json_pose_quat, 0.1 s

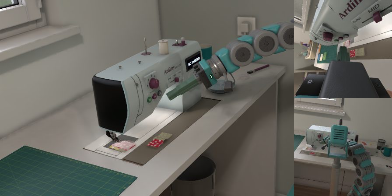R 416 355 160, 67 60 -44, -1 -59 -81, 0. Camera -209 1305 621, 56 -74 -38, -82 -57 -10
{"arm": {"position": [0.416, 0.355, 0.160], "rotation": [0.424, -0.832, 0.166, -0.316], "gripper": 0.000}}

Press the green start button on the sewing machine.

{"arm": {"position": [0.423, 0.383, 0.164], "rotation": [0.431, -0.828, 0.166, -0.318]}}
